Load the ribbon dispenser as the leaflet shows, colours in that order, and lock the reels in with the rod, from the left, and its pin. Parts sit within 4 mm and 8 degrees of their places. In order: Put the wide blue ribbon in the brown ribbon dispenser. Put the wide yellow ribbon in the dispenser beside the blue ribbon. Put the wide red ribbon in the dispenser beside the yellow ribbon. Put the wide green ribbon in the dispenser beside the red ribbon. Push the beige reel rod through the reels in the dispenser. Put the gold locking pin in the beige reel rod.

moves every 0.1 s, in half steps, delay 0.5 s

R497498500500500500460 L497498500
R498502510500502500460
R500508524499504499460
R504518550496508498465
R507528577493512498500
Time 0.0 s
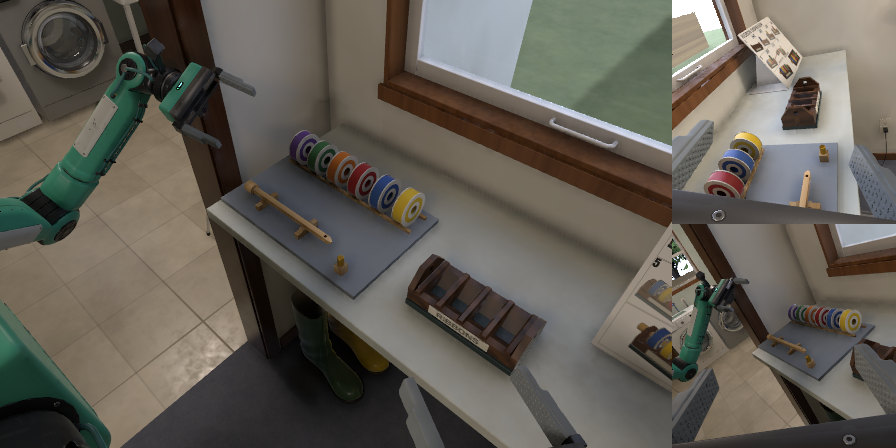C545 R525601306475514596594526521110e491661212 L450613438586519453450540423110e340663429

R509534594493514498500
R508536600492514497500
R510536601492516497500
R510536601492516497500
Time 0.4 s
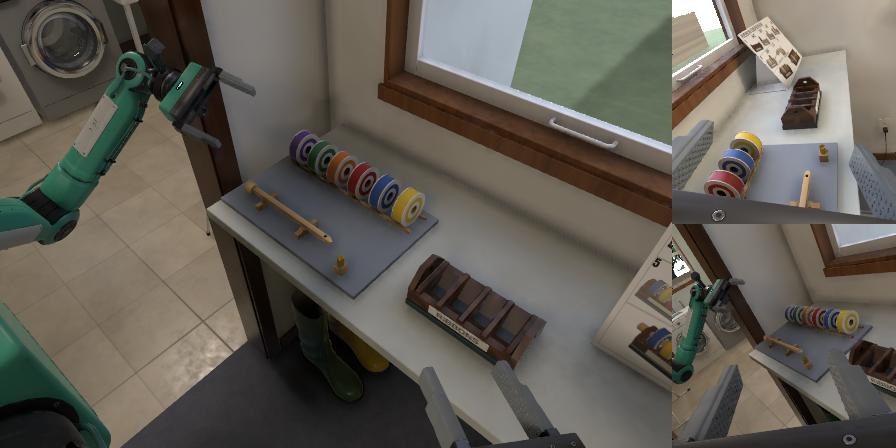C545 R525603312478515596595526518054e492660212 L450613438586519453450540423110e340662429

R510536601492516497500
R508538602492518497500
R506536597492518497500
R503534588493516498500e559464554
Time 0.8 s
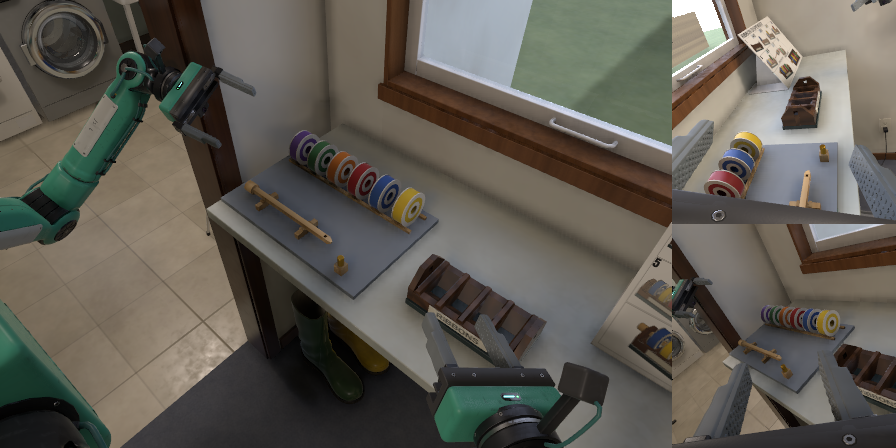C545 R528611332487521597597525507054e500653212 L450613438586519453450540423110e340662429

R501534582493516498500e539534586
R495536590492518497500e527576618
R490538597489520497500
R484538600489520497500
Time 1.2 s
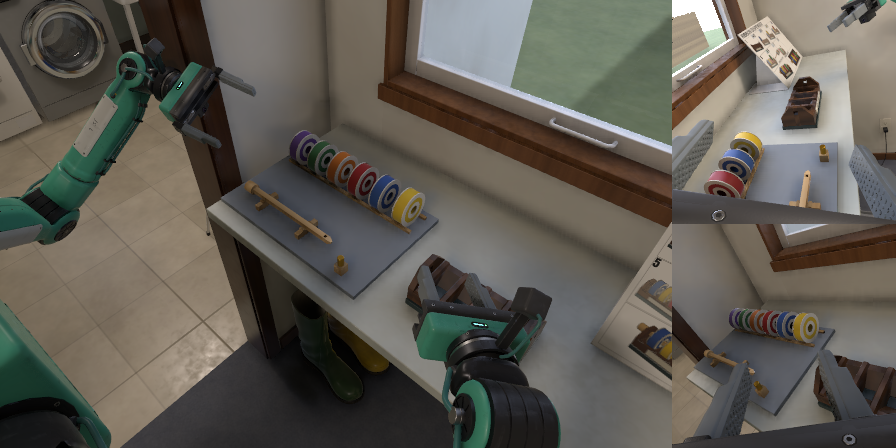C545 R530619354499527596597523495054e514636216 L450613438586519453450540423110e340662429

R479538599489522497500
R473538596489524497500
R469538595489524497500
R464540591488524495500
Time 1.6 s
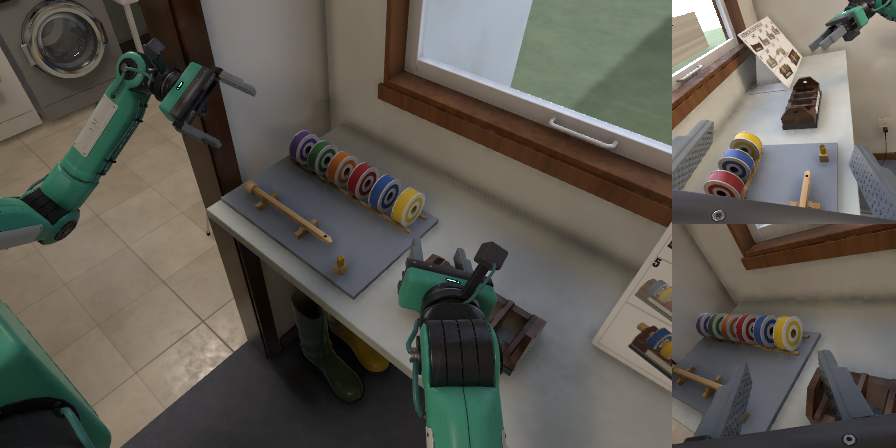C545 R530627373511534594596521481054e520647237 L450613438586519453450540423110e340662429

R461536583488524495500
R465526563490518498500e478516595
R470518545493514498500e517470555
R472514535493512498500e569404529
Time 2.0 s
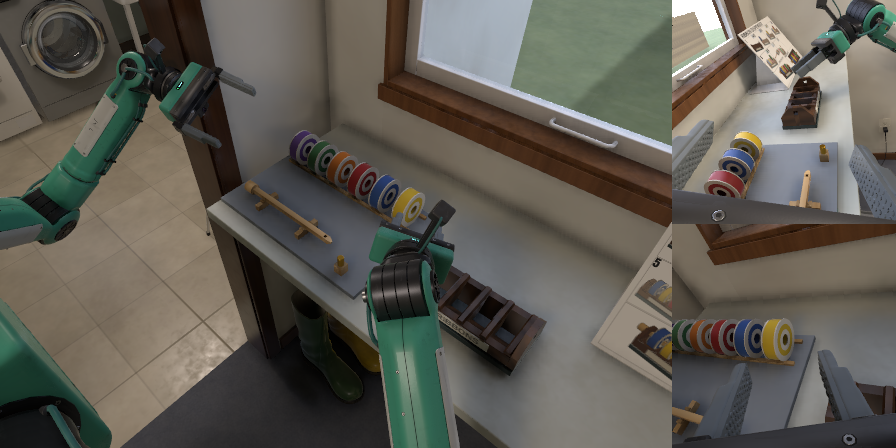C545 R525636394526540588592516465054e518662266 L450613438586519453450540423110e340662429

R477514531495512497500e594358524
R477518534493514498500e578348546
R469522541492516500500e545370572
R462522545490516498500e512408591
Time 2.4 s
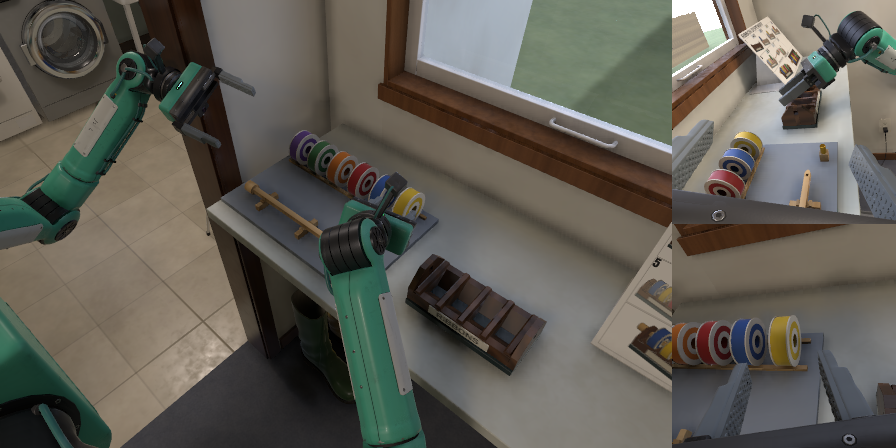C545 R518643408539546580587511452054e515664286 L449613438586519453450540423110e340663429

R457530551489518497500e484444605
R455536561487520498500e462472614
R471532555492516500500e459488593
R494526538494508500500e474498550
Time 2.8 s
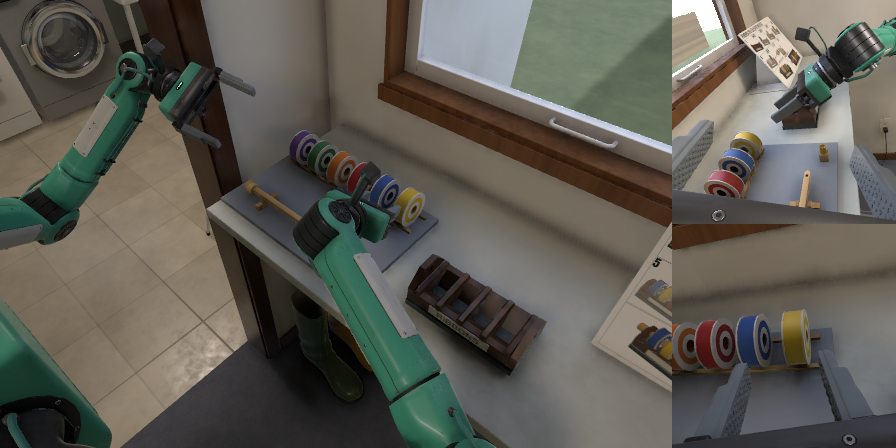C545 R512647417548549573582507443054e530635296 L450613438586519453450540423110e340662429

R509514516e489502518
R505506503500500500500e497502505
hold
hold
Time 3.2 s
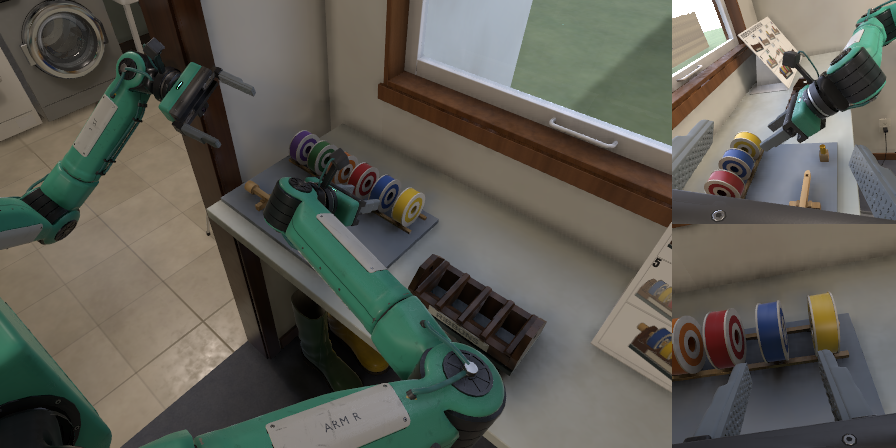C545 R504654429558553562573500432054e525627317 L449613438586519453450540423110e340663429

hold
hold
hold
R500496494
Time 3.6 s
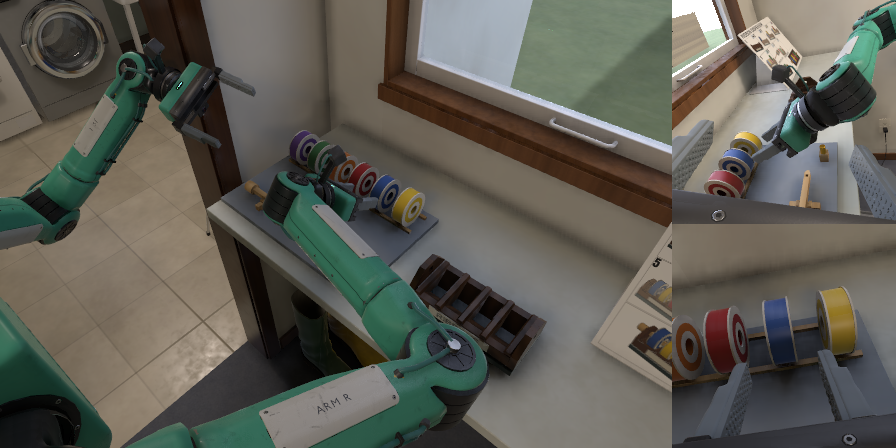C545 R506657431559553561572499431054e523627319 L450613438586519453450540423110e340663429

hold
hold
hold
R508506506
R516514515
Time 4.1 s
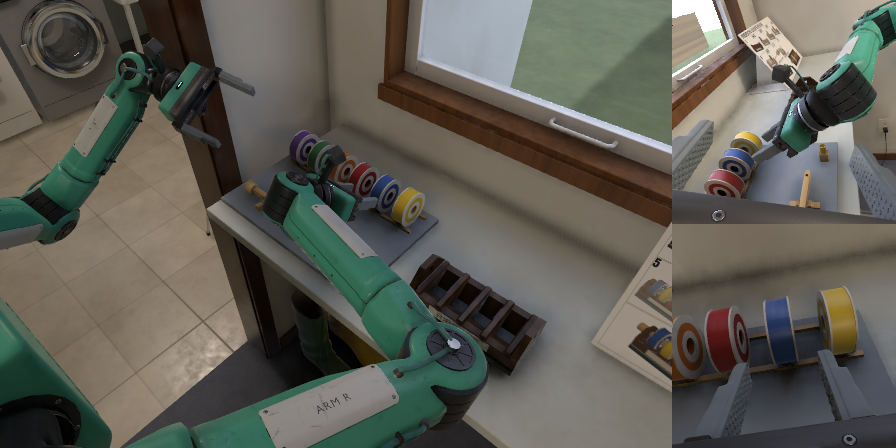C545 R505656431558553561573499431054e524627319 L449613438586519453450540423110e340663429

R523522525e494500511
R527526530e492498512
R529528533501498501500e491500514
R528528531e491502514
R525522526
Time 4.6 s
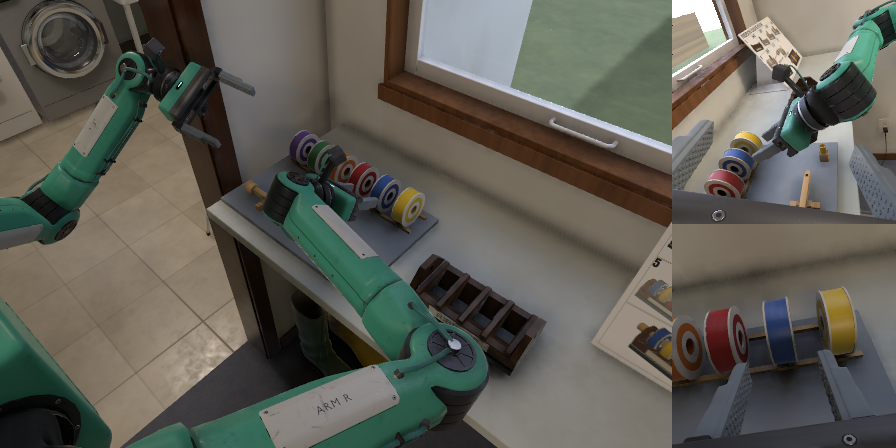C545 R507657432559553561572499431054e523628319 L449613438586519453450540423110e340663429

R520516520
R511508509
hold
R500498497
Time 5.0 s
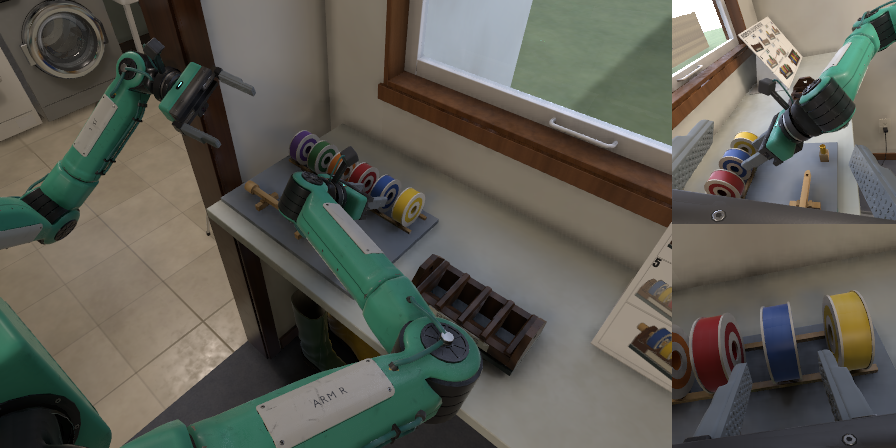C545 R512664439558554561573500432054e522627322 L449613438586519453450540423110e340663429

R500498497500500500462
hold
hold
hold
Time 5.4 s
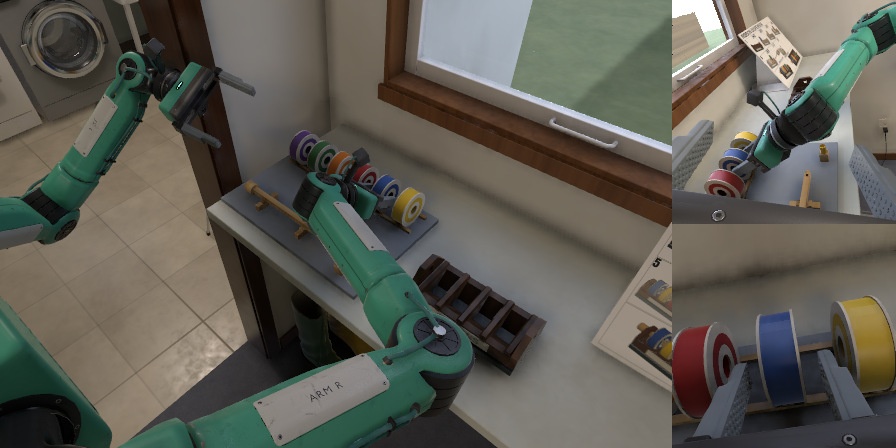C545 R516667443558554562573500432054e521628323 L449613438586519453450540423110e340663429

R497496497
R492484491e505478503
R485468484e511460503
R476444470e517456493
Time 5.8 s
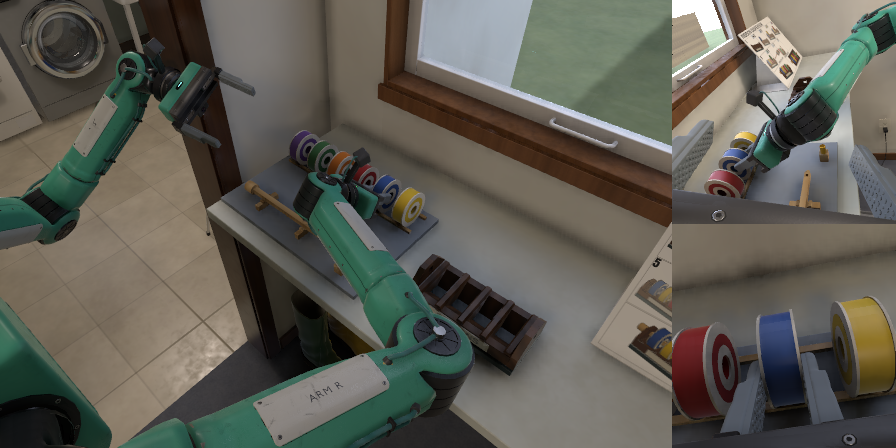C545 R516667443558554562573500432028e521628323 L449613438586519453450540423110e340663429

R466426458e518464487
R468416449e519464483
R477420441e523464474
R504442427499500501500e533472449
